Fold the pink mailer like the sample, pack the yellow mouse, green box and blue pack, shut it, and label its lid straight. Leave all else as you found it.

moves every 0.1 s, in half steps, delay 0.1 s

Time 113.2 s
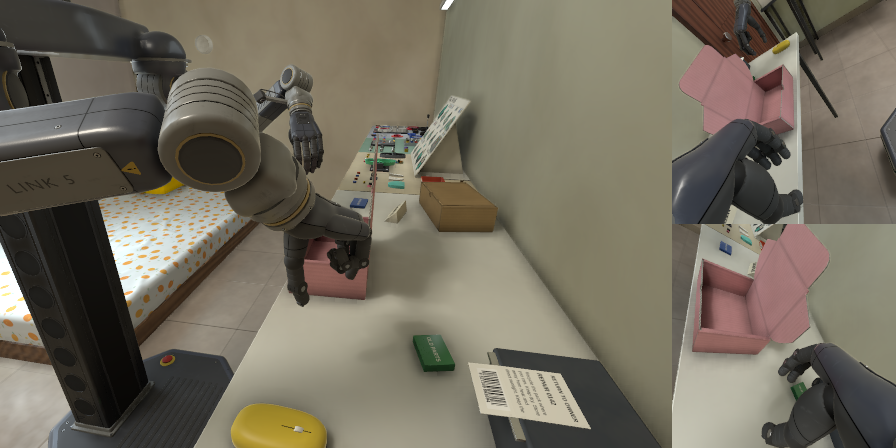C523 R498554339504600508575492566057t515512624i524584626m506584625r490540566l478539559e403516299 L474549467500600500475500597040t515481624i521425625m504426625r488425621l472423609e420543528

R583506499494534502500t500498500
R581510500494534502500m500501500l500500501
R577516499496534501500e559482533
R574526497496534501500e559484537
R570536499494534502500
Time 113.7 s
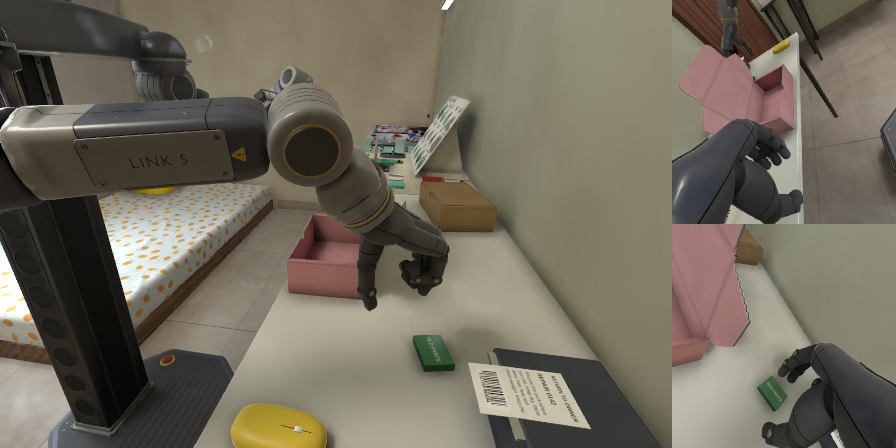C523 R520558338503600503592496539058t515510624i524583626m506584625r490540566l478539560e419511307 L474549467500600500475500597040t515481624i521425625m504426625r488425621l472423609e420543528

R566546500495534504500
R550540500496526501500
R523520500498514499500
hold
R496500499500500500500
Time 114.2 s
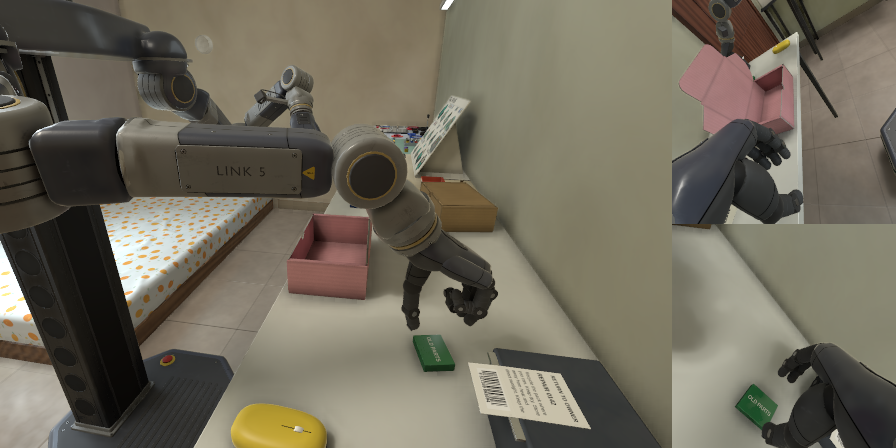C523 R530566337502600500598498521058t515510624i524583626m506584625r490540566l478539560e428511314 L474549467500600500475500597040t515481624i521425625m504426625r488425621l472423609e419543528

hold
hold
R495526504
R493548506502498499500
R495550506
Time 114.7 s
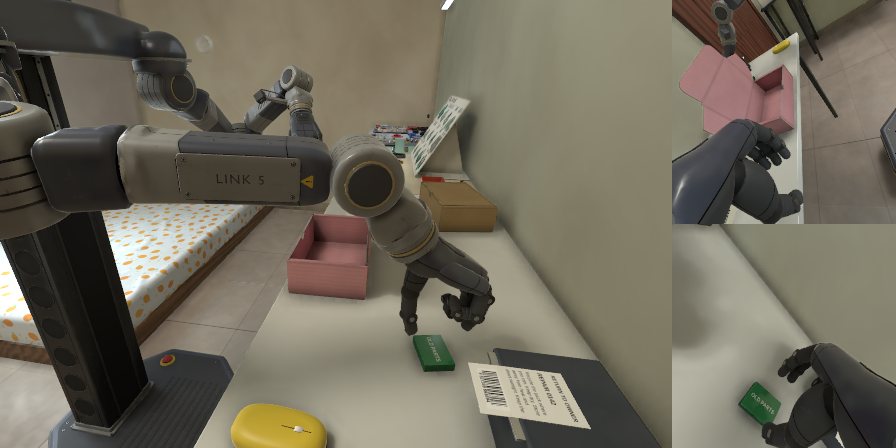C523 R530571338501600500598499522058t515510624i524583626m506584625r490540566l478539560e428515315 L474549467500600500475500597040t515481624i521425625m504426625r488425621l472423609e419543528

R497540503t500505500i500496500m500496501e502518508
R496534501e506510507
R498528501t500505500i500496500m500495500e502514508
R498516501t500504500i500495500m500494500
Rt500504500i500495500m500494500
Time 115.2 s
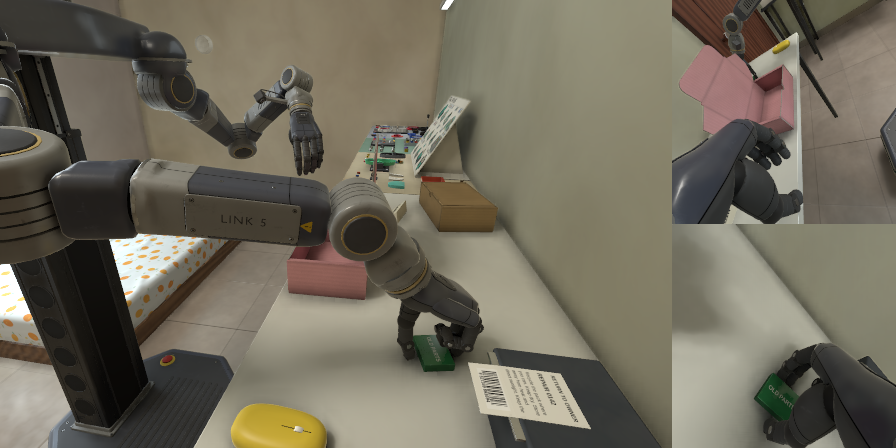C523 R530579338502600501598498522049t515514624i524578626m506578626r490540566l478539560e428518316 L474549467500600500475500597040t515481624i521425625m504426625r488425621l472423609e420543528

Ri500494500m500495500
R498504499t500504500i500494500m500494500
Rt500505500i500494500m500494500
Ri500493500m500494500
Rt500502500i500498500m500494500
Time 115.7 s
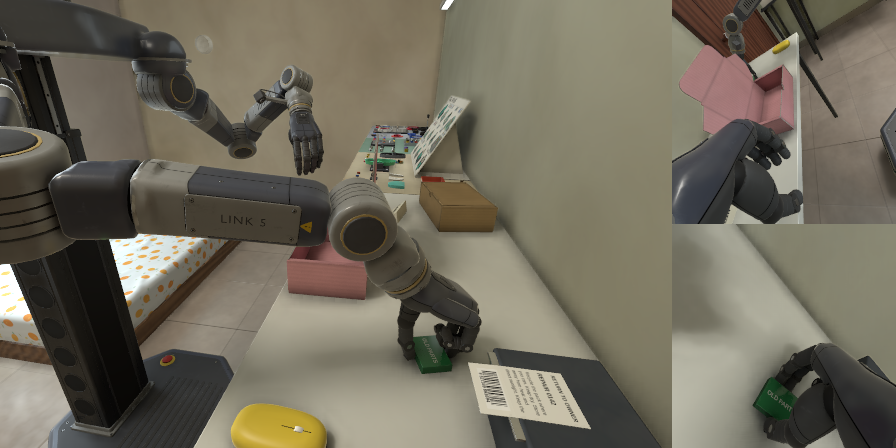C523 R530579338501600501598499522039t515515625i524570626m506569626r490540566l478539560e428518316 L473549467500600500475500597040t515481624i521425625m504426625r488425621l472423609e420543528

R498502499t500501499i500499499m500494499
R498490499t500506499i500496499m500498499
R498472499t501512498i499493498m500497498r500501498l501501498
R498442499t501518497i499491498m500495497r500500497
R496426501m500494497r500500497l501500497
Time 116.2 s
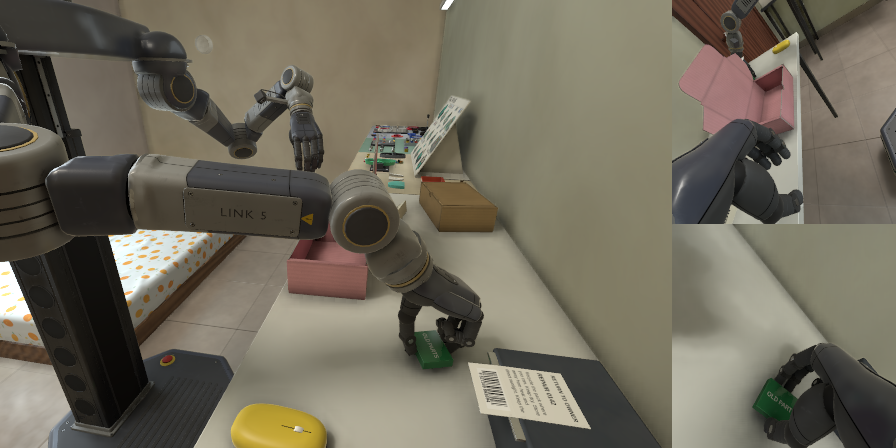C523 R530574338501600501598498522036t515516624i524568625m506567625r490540565l479540558e428516315 L474549467500600500475500597040t515481624i521425625m504426625r488425621l472423609e420543528

R496448501r500500497l500500497
R498480501t502516498r500500497
R500498500500498500500r500500497l500500498
Rr500500497l501501498e503496503
hold
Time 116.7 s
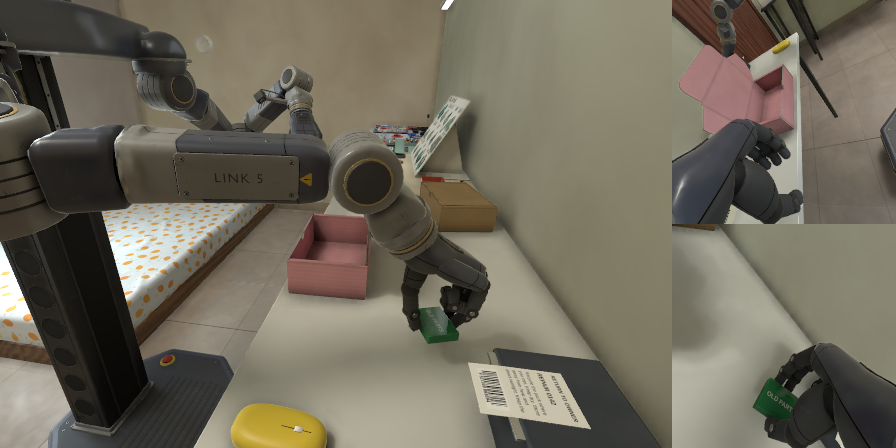C523 R530567339501600501597498523036t515517624i524568625m506567625r490540560l479540555e428512314 L474549467500600500475500597040t515481624i521425625m504426625r488425621l472423609e420543528

Rr500501497l500501498
R496498499
Rl500500498
R484480501
R459446501r499501499l500501499
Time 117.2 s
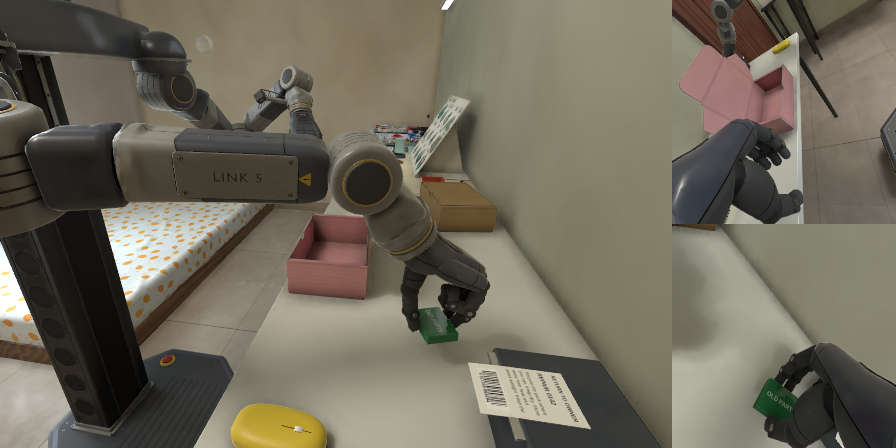C523 R529566339502600501597498523036t515517624i524568625m506567625r491541557l479541552e427511313 L474549467500600500475500597040t515481624i521425625m504426625r488425621l472423609e419543528

R432432501500504500500e449462452
R413444500500506500500e433460447
R401466502500508500500i499491498r500502499l500500499e429466450
R397482503501510502500e425476455
R395492503501510502500e422482462
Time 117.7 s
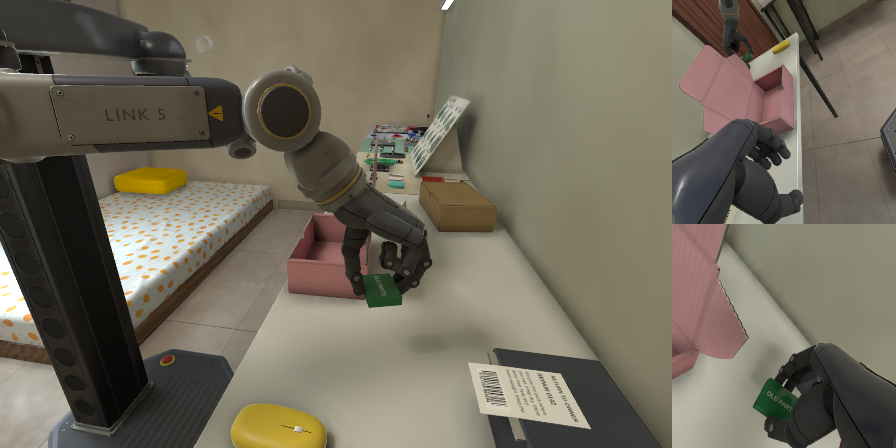C523 R508554339503600500598498518036t515517624i524568625m506567625r490542556l478542551e413503302 L473549467500600500475500597040t515481624i521425625m504426625r488425621l472423609e419543528

R395492503501510502500e422480468
R401494518501512502500
R417494543500514500500
R448498571500514500500
R485500592501512502500e560486520
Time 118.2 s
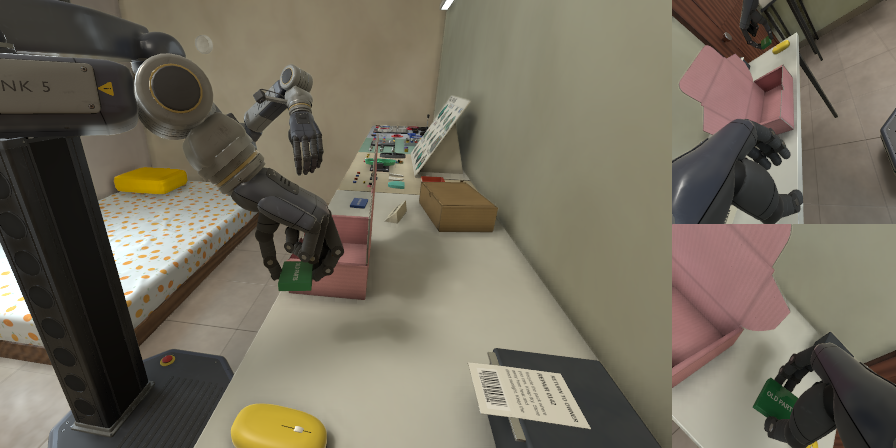C523 R483552348503600500600497505036t515517624i524568625m506567625r490543556l478542551e395498295 L473549467500600500475500597040t515481624i521425625m504426625r488425621l472423609e420543528

R510500601501512502500e592486536
R517502603501512502500e601492548
R517502603500510500500e600496557
R515500604500510500500e595496564
R515498602500512500500
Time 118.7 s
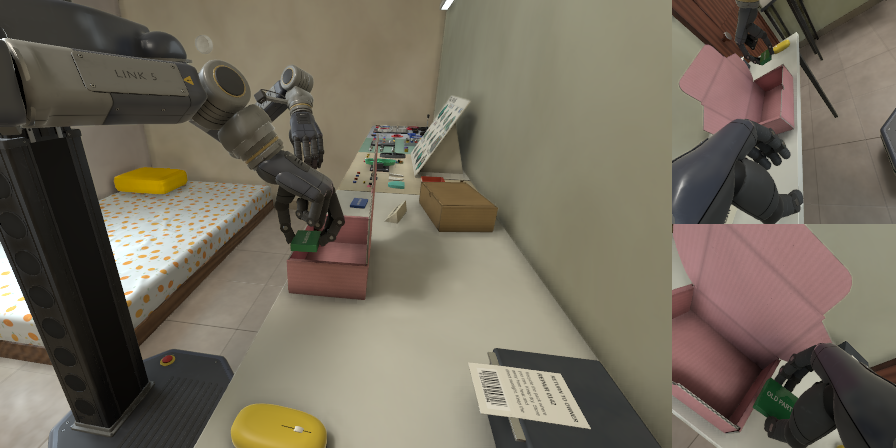C523 R487553376502600500600498495036t515517624i524568625m506567625r490543556l478542551e421495308 L474549467500600500475500597040t515481624i521425625m504426625r488425621l472423609e420543528

R517500603500512500500
R519504603499510498500e577504586
R519512601499508498500e568504591
R522526591502506499500t503516497m499494498e557518590
R525546580e544532581
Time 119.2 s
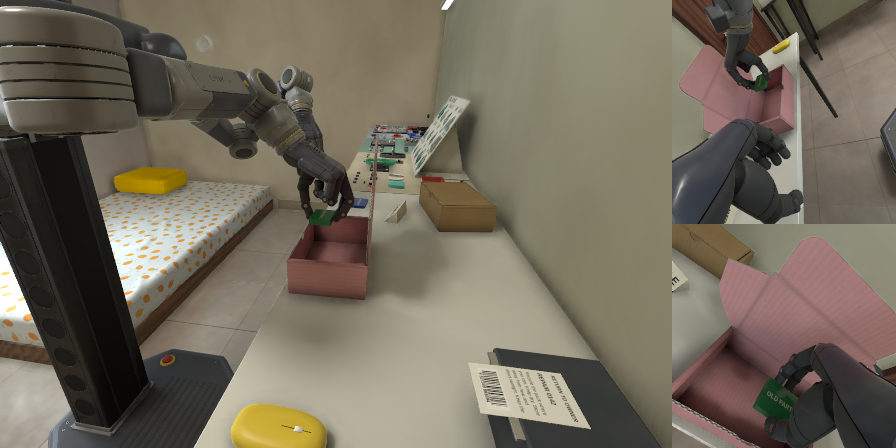C523 R493556403502600500599498486036t515517624i524568625m506567625r490543556l478542551e441497332 L474549467500600500475500597040t515481624i521425625m504426625r488425621l472423609e419543528

R520566557e530538562
R513578530499500498500e515542539
R505570509e504542515
R500554500e499534504
R499540496e499522502
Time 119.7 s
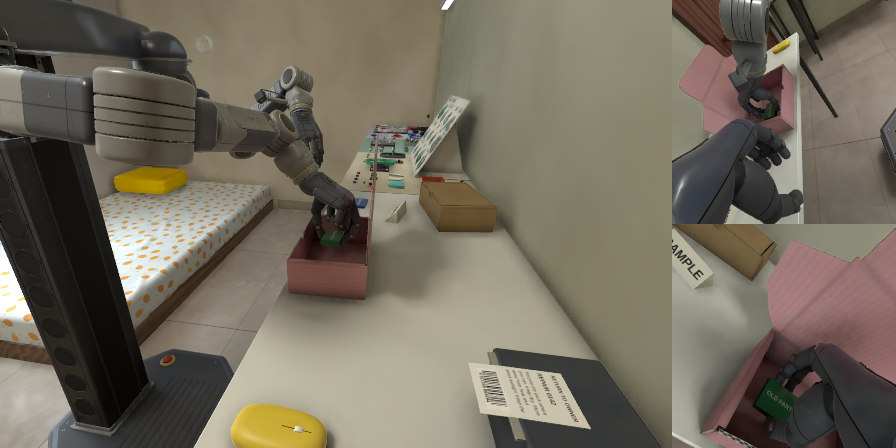C523 R497574411502600499599498485036t516517624i524568626m506567625r490543556l478542551e446508341 L474549467500600500475500597040t515481624i521425625m504426625r488425621l472423609e419543528

R498530499e501514504
R498518499t501508499i499495499m500497499
Rt500501500i500499500m500499500
Rt500499500i500502500m500502500
R498498499t500498500i500503500m500503500
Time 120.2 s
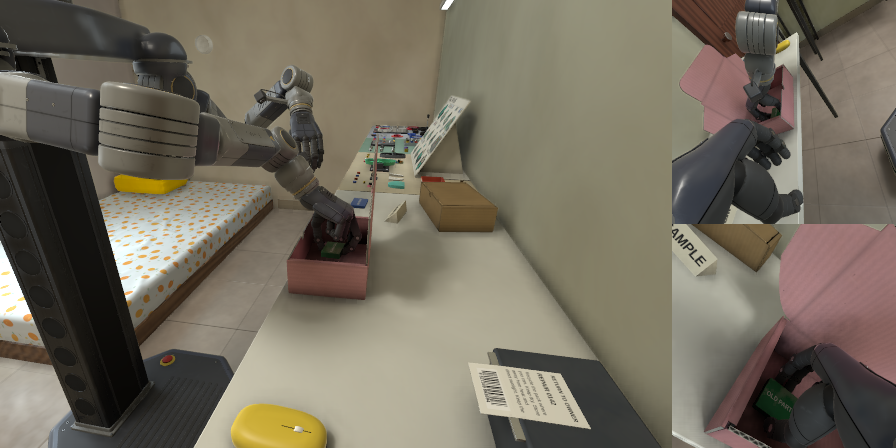C523 R497578411502600500599498485038t515515624i524569626m506568625r490543556l478542551e446510342 L474549467500600500475500597040t515481624i521425625m504426625r488425621l472423609e420543528

Rt500497500i500504500m500504500
Rt500494500i500509500m500509500r500499502l500499501
Rt500497500m500509500r500497504l501498505
Rt500502500r500499505l500499504
Rr500499503l501498504
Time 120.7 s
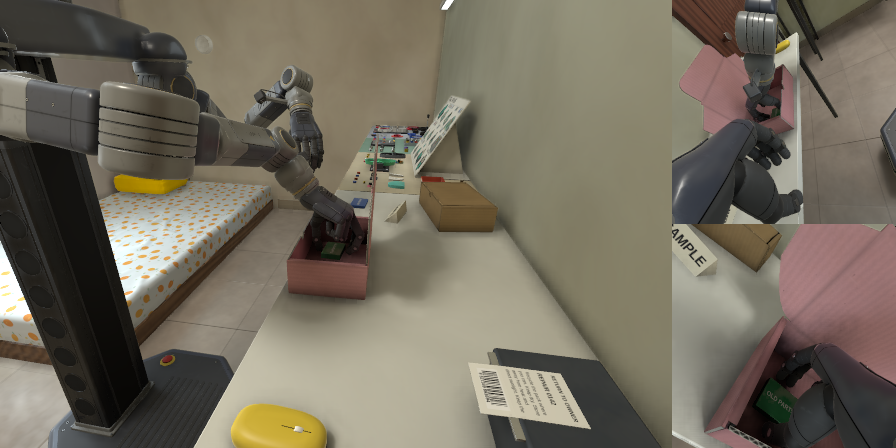C523 R497578411502600500599498485052t515511624i524579626m506578625r490541560l478540554e446510342 L474549467500600500475500597040t515481624i521425625m504426625r488425621l472423609e420543528

Rr500500502l501499504
R498498499r500500502l501499504
R498496499r500500502l500501503
Rr500500502l500500502
Rr500500502l500500501
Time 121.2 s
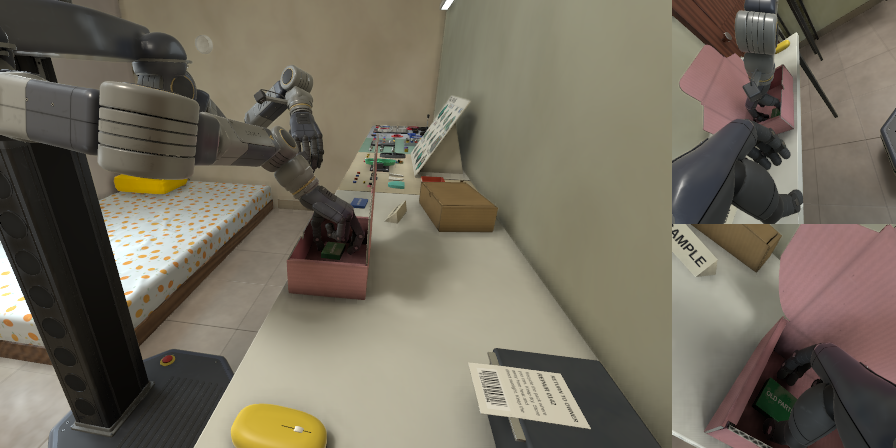C523 R497578411502600500599498485050t516514624i524579626m506579625r490541564l479539559e446509342 L474549467500600500475500597040t515481624i521425625m504426625r488425621l472423609e420543528

Rr500500502
Rr500500502
hold
Rr500499501
hold
R497498497
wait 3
Lt500501501i500499500m500499500
Lt499507502i501491502m500494501r500506498l500502500
Lt500518502i502480502m501484502r501522487l503516496
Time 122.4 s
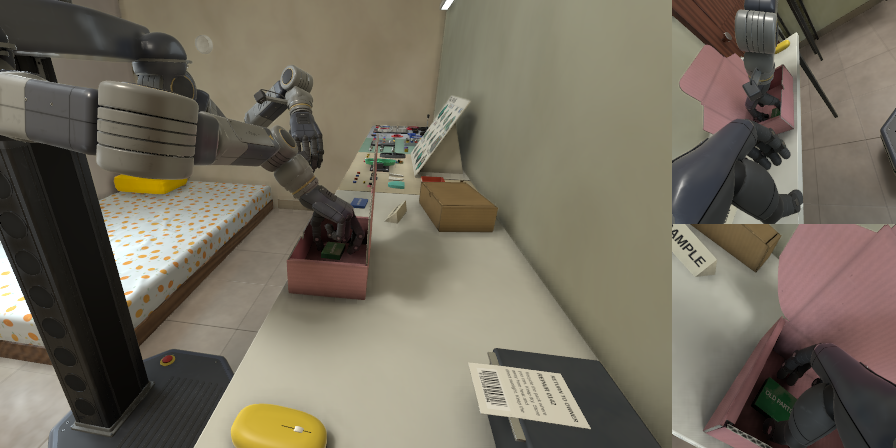C523 R497578411502600500599498485050t516514624i524579626m506579625r490540566l479539559e446509342 L474549467500600500475500597042t515482624i521425626m504425625r488425621l472423609e420543528

Lt500524500i502477500m502475501r502533467l506534480
Lt500524497i502480497m502475499r502527454l506534463
Li501488497m501483498r502512461l503520458
Lt500507498l501505473
hold
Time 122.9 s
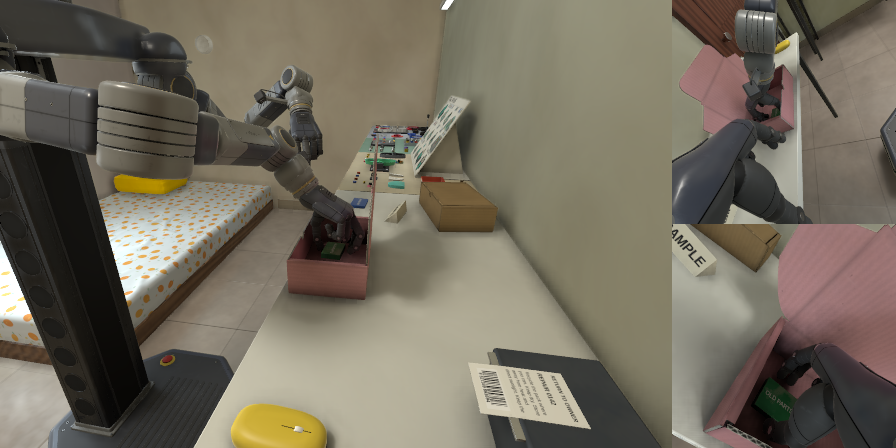C523 R497578411502600500599498485050t516514624i524579626m506579625r490540566l479539559e446509342 L474549467500600500475500597096t515511623i523395625m506395626r490460571l479462568e420543528

Lr500500498
R498486499 L510500505500492500500t500492501i500509501m500508500r500500498l500500497
R496462499 L530504516500478500500t500489501i500512501m500512500
R493436496 L545508525500468500500t500488501i500513500m500512500
R487416491e498454486 L548510528500464500500t500488500i500510500m500512500
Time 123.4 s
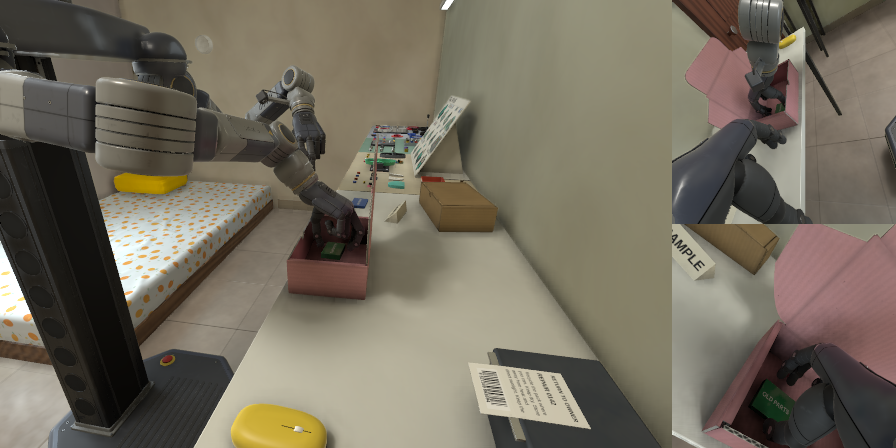C523 R497574411502600500599498485050t516514624i524579626m506579625r490540566l479539559e446508341 L477550469500600500468500595088t515505624i523403626m506401625r490460566l479461560e420543528

R482414474e489448470 L548508528499464498500t500496500i500501500m500502500e498500499
R474424451e477458448 L548508528501464498500t500489500i500504500m500505499r500499498l500499498e500498500
R469446428e464470431 L549508527501464498500t500498500i500501500m500501500r499500500l500499500e504496501
R471466413e452478420 L549508525499466498500t500491500i500505500m500505500r500500499l500500499
R472482408e446492422 L547508526499466498500t500502500i500501500m500502501r500500501l500500501
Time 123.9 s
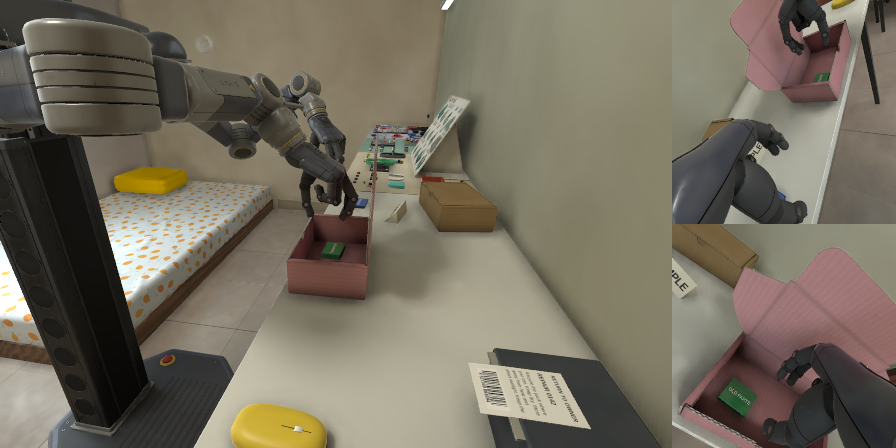C523 R491554399503600500599497485050t516514624i524579626m506579625r490540566l479539559e437496325 L492553478500600499436501577065t515492624i523412625m506411625r490460565l478461559e420543528

R472492404e438498422 L548510528502464499500r500500501
R472496404e430498424 L545514527502464499500
R474498401e421496427 L543518525499466498500
R474498403e417496434 L542524523499466498500
R474496403 L542528523499464498500
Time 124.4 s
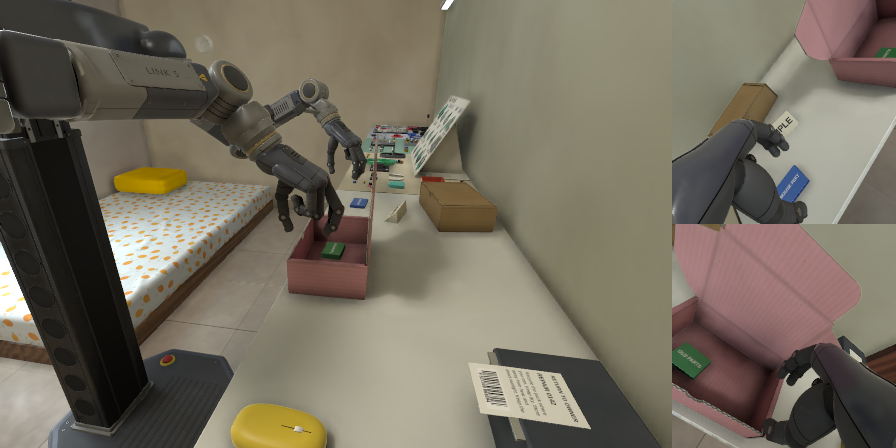C523 R484552373502600500599498485050t516514624i524579626m506579625r490540566l479539559e417495305 L505557485501600499414501552065t515493625i523413625m506413626r490460566l478461560e422544527

R474496403 L540532524501464498500
R472498404e406504456 L538534522501466498500
R472496404e405498465 L527526515499474498500
R474496403e407496475 L510512507500486500500
R479496427 L501502502
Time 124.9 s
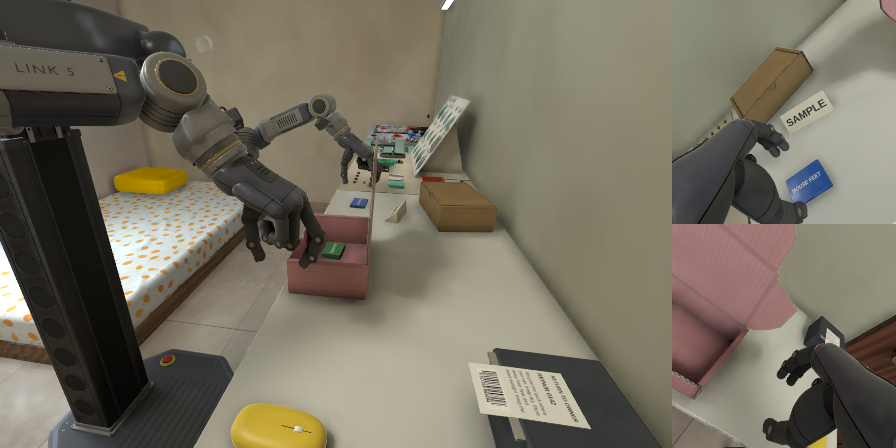C523 R477551347502600500599498485050t516514624i524579626m506579625r490540566l479539559e391495294 L515565490501600499403502525065t515493625i523413625m506413626r490460566l478461560e423546524

R490498465
hold
hold
R498498501
L496512499t500497500i500501500m500502499
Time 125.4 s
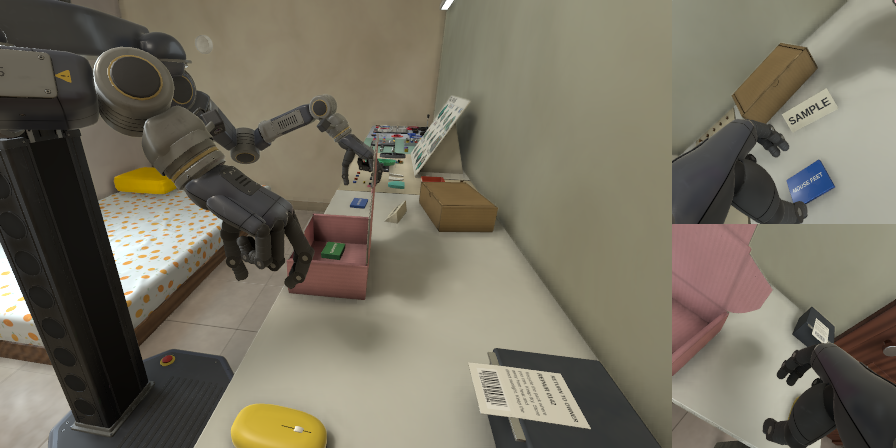C523 R475551340502600500599498485050t516514624i524579626m506579625r490540566l479539559e386495293 L515565490501600499403501524065t515493624i523413625m506413626r490460566l478461560e423546524

L494536500500502500500t500493500i500503500m500504499r500500498l501500498
L494550502t500499500i500501500m501500500r500500501l501500500
L497548503t500502500r500500501
L499540502t500496500i500505500m500505500r500500501
R498500501 L498534501t500496500i500505500m500505500
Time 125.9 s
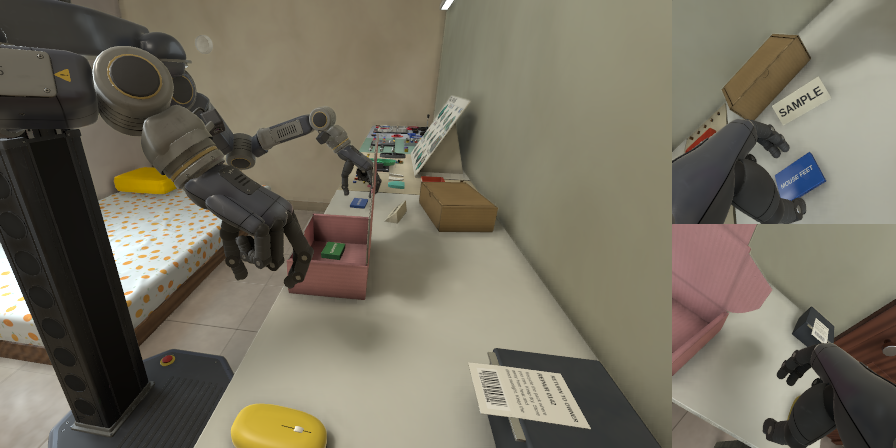C523 R475551340502600500599498485050t515514624i524579626m506579625r490540566l479539559e386495293 L515576491501600499403501525062t515491625i523415625m507414626r490460566l479461560e420552521

L498522499m500505500e491504496
L498510501t500496500i500505500m500505500
L498502501i500505500m500505500
Lt500496500i500505500m500505500
L500502500499502498500t500496500i500505500m500505500
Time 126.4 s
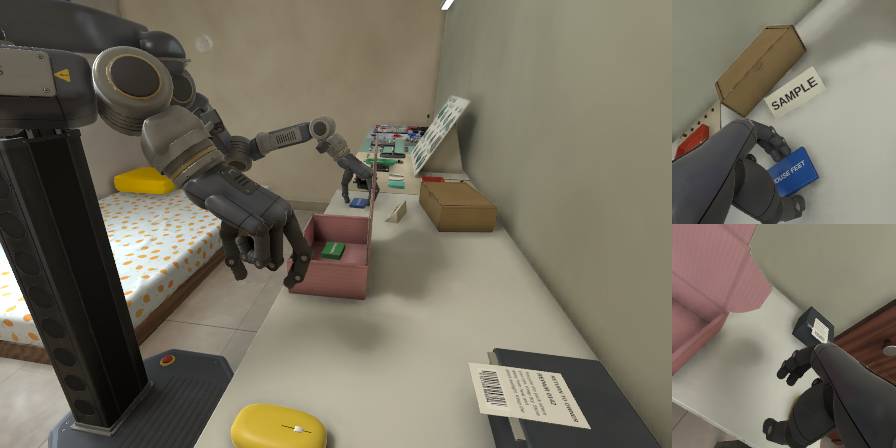C523 R475551340502600500599498485050t516514624i524579626m506579625r490540566l479539559e386495293 L514579491501600500403501525048t515486625i523423626m506423625r490460566l479461560e418552521

Lt500495500i500505500m500505500
Li500505500m500505500
Lt500495500i500505500m500505500
L500496500t500497499i500501499m500501499
L498482501t500490499i500503499m500503499r500500498l500500498
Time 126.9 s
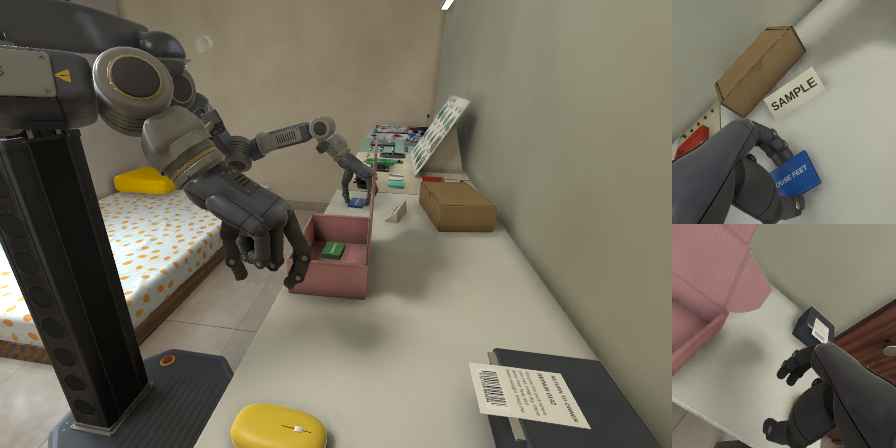C523 R475551340502600500599498485050t516514624i524579626m506579625r490540566l479539559e387495293 L515579491501600499403501526042t515486625i524429626m506429626r490460566l479461560e419552521

L498456501t501485498i499505499m500505498r500500497
L498430499t501484498i499507499m500507498r500500497l501500497
L498434499i499509499m499508498r500500497
L498466499t501485497m499509497r500500497l501500497
L498492501r500500497
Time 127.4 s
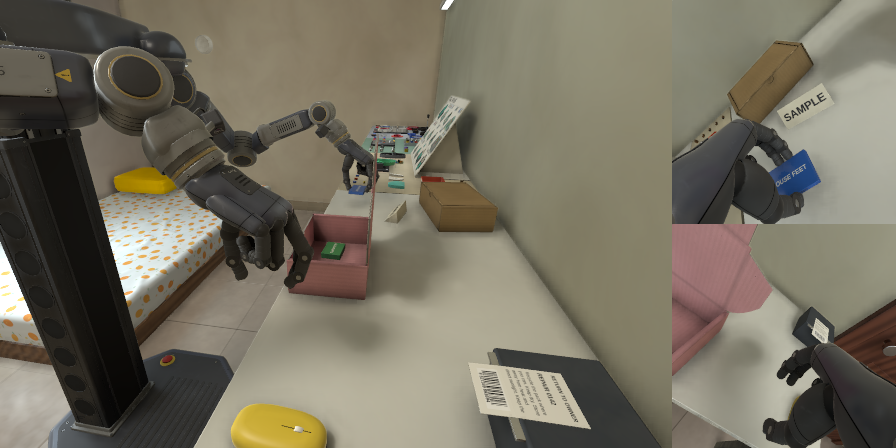C523 R475551340502600500599498485050t515514624i524579626m506579625r490540566l479539559e386495293 L515567491502600499404502526040t515483625i523429626m506429625r490460562l479461556e422547523

Lm500508498r500500497l500500498
Lr500500497l500500498
L498498501
Lt501484498r500499498l500499498
L500498500
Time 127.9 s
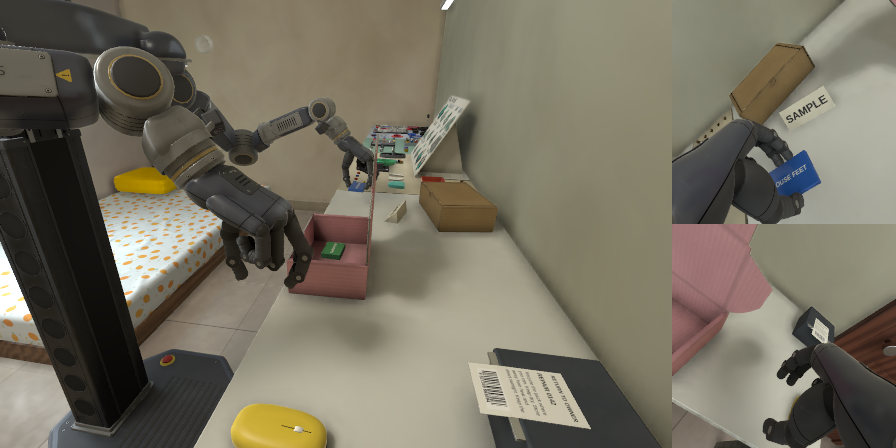C523 R475551340502600500599498485050t515514624i524579626m506579625r490540566l479539559e386495293 L515567491502600499404502526039t515484624i523429626m506429625r490460558l479460553e422547523

hold
L498498501r499499499l500499499
hold
L498498501
L497492497r500498499l500499499
L485464477
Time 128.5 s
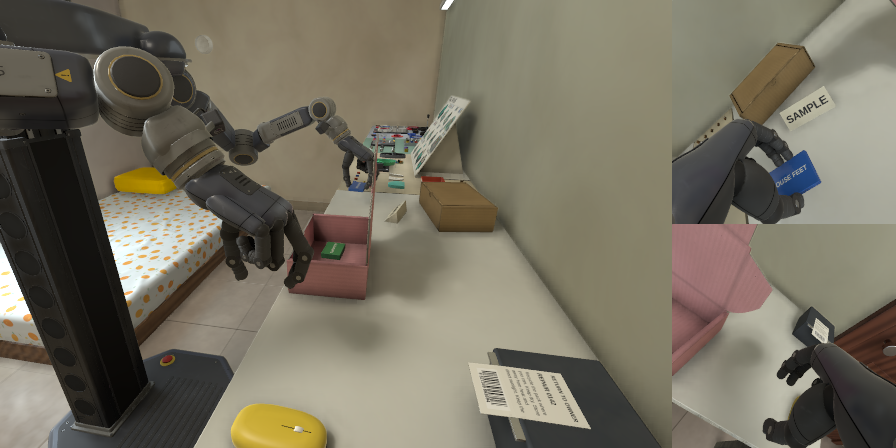C523 R475551340502600500599498485050t515514624i524579626m506579625r490540566l479539559e386495293 L515566490502600499403502526039t515484624i523430626m506429625r490458557l478458551e422547523

L474436453500506500500e522474510
L468438439500518500500e524472510
L465456435500528500500e520480503
L466476441500534500500e514490498
L470486446500536500500
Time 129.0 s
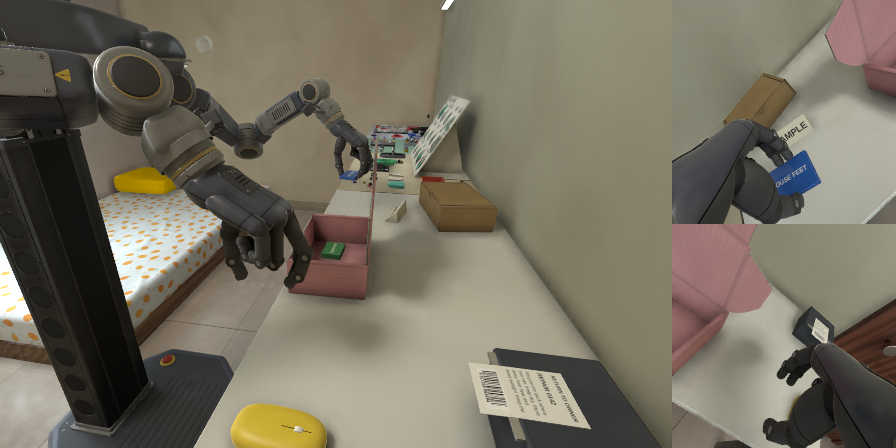C523 R475551340502600500599498485050t516514624i524579626m506579625r490540566l479539559e386495293 L507554476502600499410502543039t515484624i523430626m506429625r490457556l478458551e427542525

L471492450500538500500
L473494449500538500500
L475496449498536501500
L479496448498536501500
L481496449500536500500
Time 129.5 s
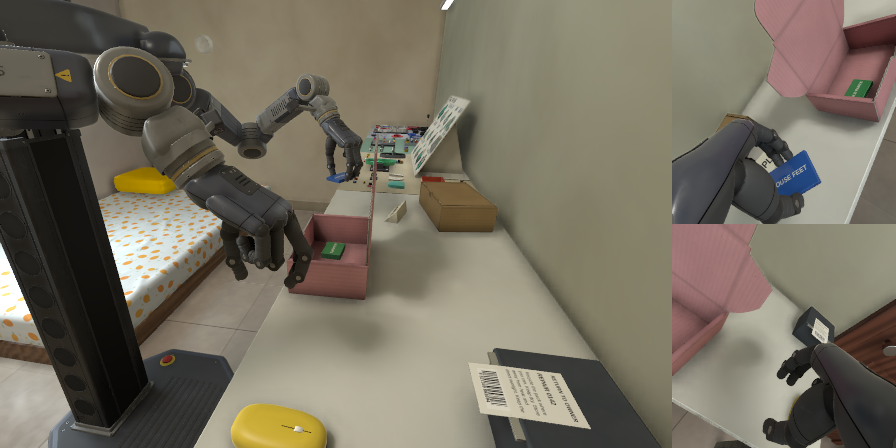C523 R475551340502600500599498485050t516514624i524579626m506579625r490540566l479539559e386495293 L500552462502600499430502572039t515484624i523430626m506429625r490457556l478458551e431542522

L483498449500536500500e528486490
L487498448500536500500
L491498446500536500500
L492500444498536501500
L494500443498534501500
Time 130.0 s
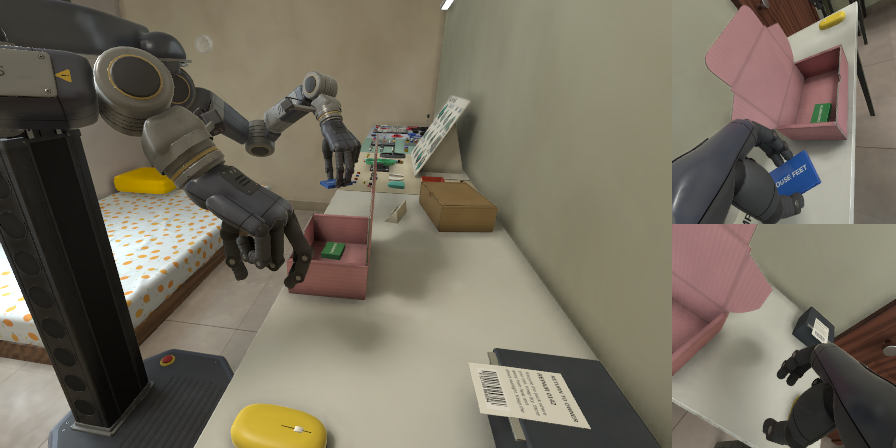C523 R475551340502600500599498485050t516514624i524579626m506579625r490540566l479539559e386495293 L497552447501600498459502591039t515484624i523430626m506429625r490457556l478458551e439539518

L495500445500534500500
L495500445500536500500
L495500445500536500500
L494500443500536500500e538480464
L493504440500536500500e540480457
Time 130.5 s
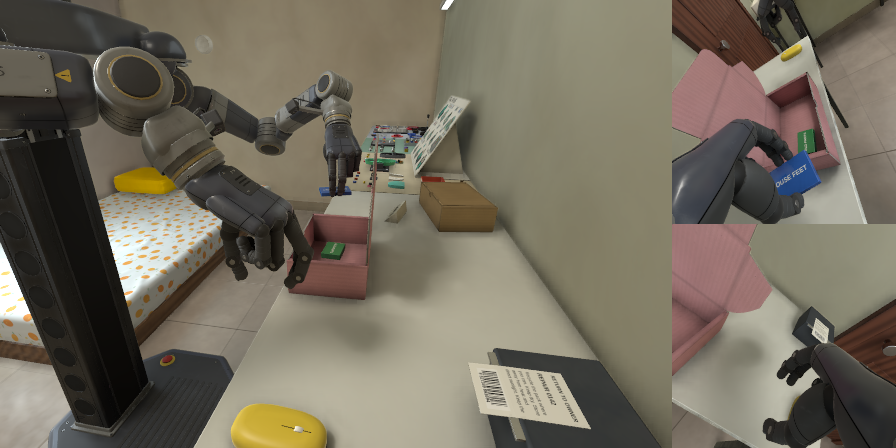C523 R475551340502600500599498485050t515514624i524579626m506579625r490540566l479539559e386495293 L496553431500600499491501600039t515484624i523430626m506429625r490457556l478458551e450535508

L495510433498534499500e538488450
L499524423498528499500e535494442
L504540420500520500500
L505560438
L504572462
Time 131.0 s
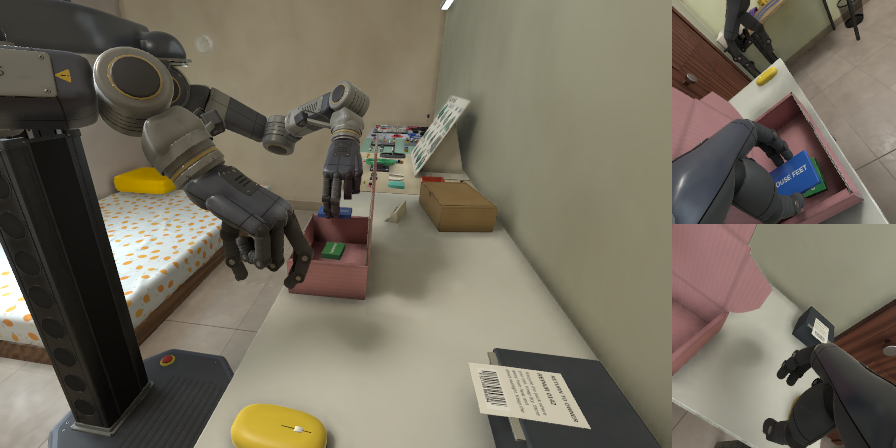C523 R475551339502600500599498485050t515514624i524579626m506579625r490540566l479539559e386495293 L496562412499600499514501599039t515484624i523430626m506429625r490457556l478458551e457535494

L502566485
L499550498
L499536502
L499526502t501488498i500506498m500505498
L499514502t500496500i500502500m500502500
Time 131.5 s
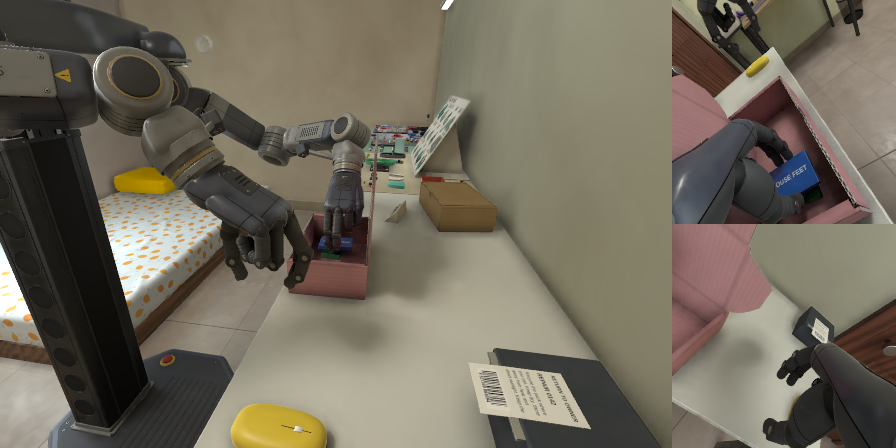C523 R475551340502600500599498485050t515514624i524579626m506579625r490540566l479539559e386495293 L497574410499600498514502599039t515484624i523430626m506429625r490457556l478458551e455540492

L499502502t500501500i500499500m500499500
Lt500502500i500498500m500498500
Lt500503500i500497500m500497500
Lt500504500i500496500m500496500
Lt500505500i500491500m500492500r500500503l500502503
Lt500501500r500501504l500501503
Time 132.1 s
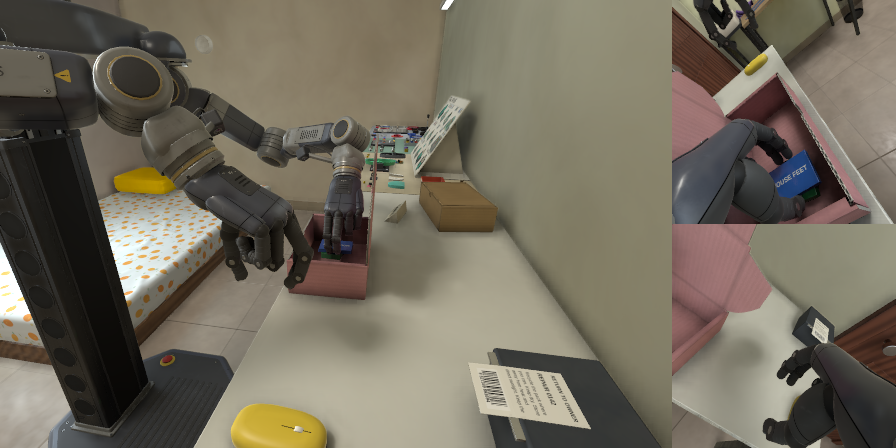C523 R475551340502600500599498485050t516514624i524579626m506579625r490540566l479539559e386495293 L497575410499600498513502599049t515488625i524425626m507425626r490457556l478458551e454541492

Lt500499500r500502507l501502506
Lt500498500l501501503
Lt500498500r500500503
L498498501r500500502l500500502
L498496501r500500502
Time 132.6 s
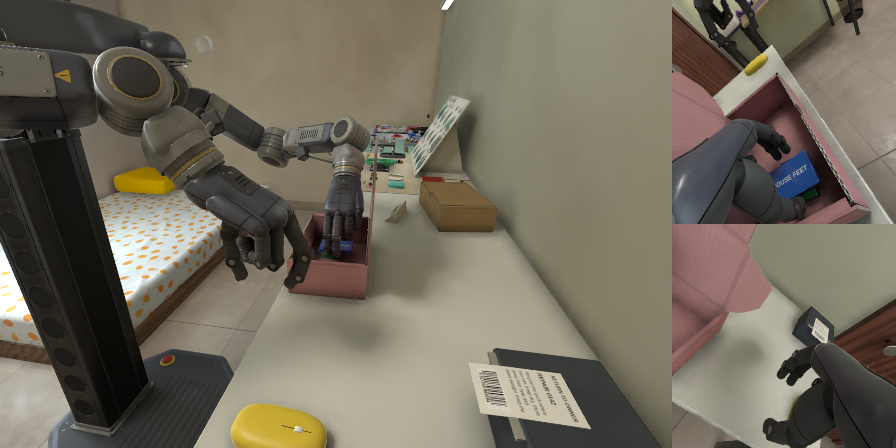C523 R475551340502600500599498485050t516514624i524579626m506579625r490540566l479539559e386495293 L497575410499600498513502599054t515488625i524418626m507419626r490459563l478460556e454541492

hold
Lr500500502l500500502
Lr500501501
hold
R498498501500498500500t499496500i500504499m500504500 L499494502e505492503
R501502489498486501500t499488500i500512499m500512500 L497470503l501501500e510482505
R504504478498472499500i500511500 L493442506e514472506
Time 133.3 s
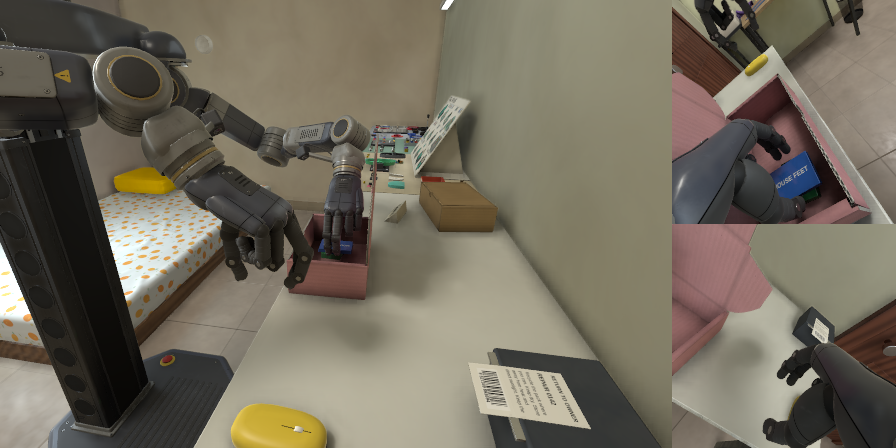C523 R475551339502600500599498487054t515512624i524581625m506581625r490540566l479539559e385495293 L497574410499600498513502599054t515488625i524418626m507419626r490460566l478460559e455539493

R504504472497464497500 L489420520
R502504472497464497500 L486414539
R503504474495464497500 L486428568
R505504474495464497500 L489450593
R505504474497464497500 L492472604e471496558
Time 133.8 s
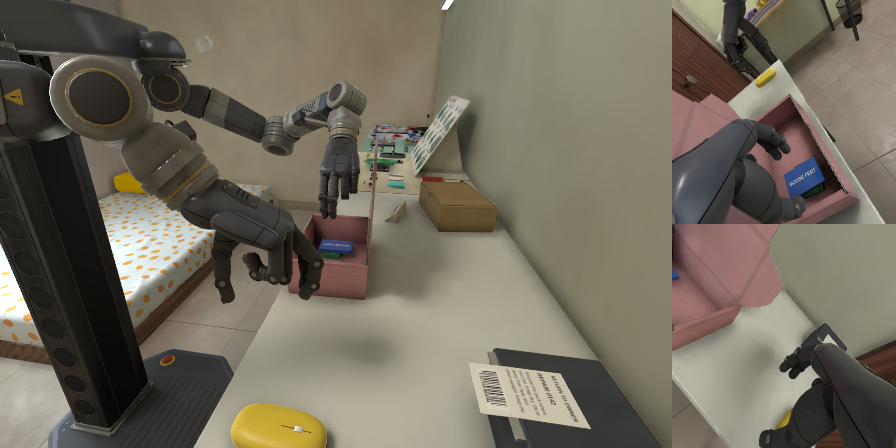C523 R476553332504600498599496516074t514502624i524591626m506591625r490540566l479539559e379499292 L495556418500600498513502599054t515488625i524418626m507419626r490460566l479461559e456534499

R505504474497464497500 L494488608e465498558
R504506472495464497500 L494494610e461502553
R502508472495464497500 L494496610e460504549
R503508474495464497500 L494496610e463500544
R503508474495464497500 L496494601e467498537
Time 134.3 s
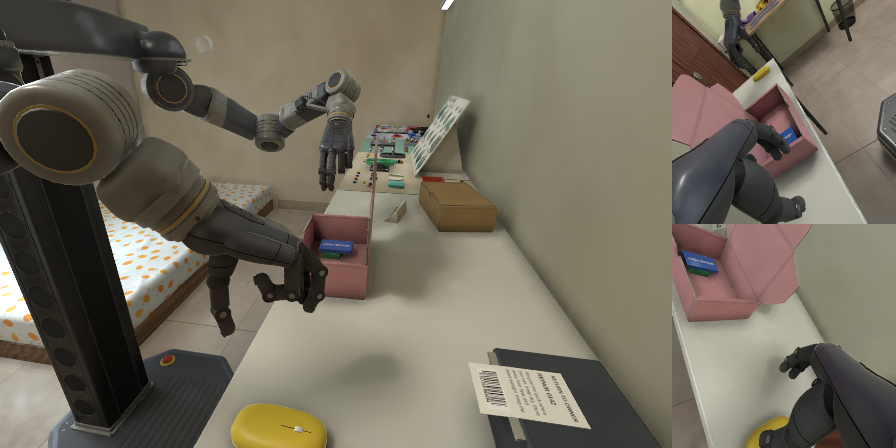C523 R478555324508600496586495551074t514502624i524591626m506591625r490540566l479539559e378509292 L493552450500600498513502599054t515488625i524418626m507419626r490460566l479461559e443534517

R504510476494464495500 L497496561e481498520
R504512476497464497500 L498498521e496496507
R505514474497464497500
R503516474495464497500
R502514477495464497500e531508506 L498500499
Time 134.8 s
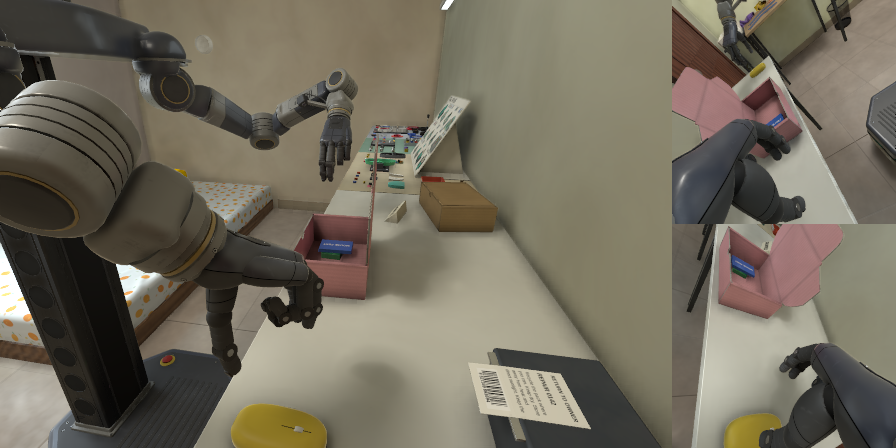C523 R480558317512599497564495577074t514502624i524591626m506591625r490540566l479539559e383515294 L493551461500600498513502599054t515488625i524418626m507419626r490460566l479461559e440534520

R502516479495464497500e537504506
R504516478495464497500e538504508
R504518476495464497500e540506509
R504518476495464497500e538500510
R502516479495468497500
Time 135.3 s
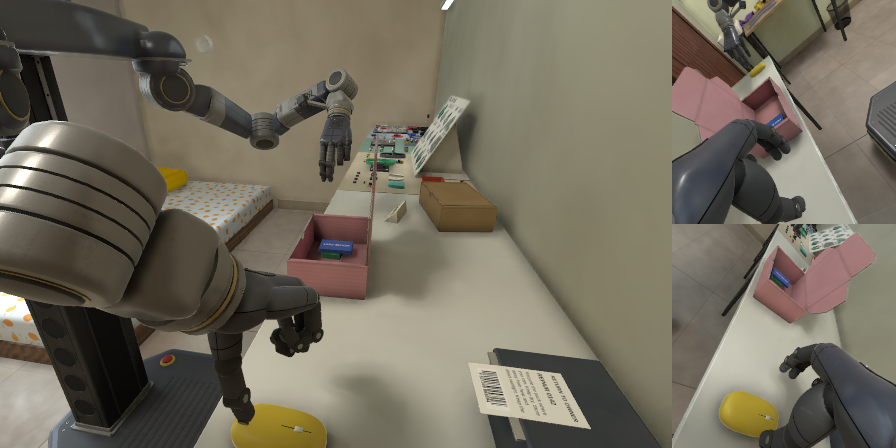C523 R481563310516599497534497594074t514502624i524591626m506591625r490540566l479539559e393516295 L493551461500600498513502599054t515488625i524418626m507419626r490460566l479461559e440534520

R501508487498480499500
hold
hold
hold
hold
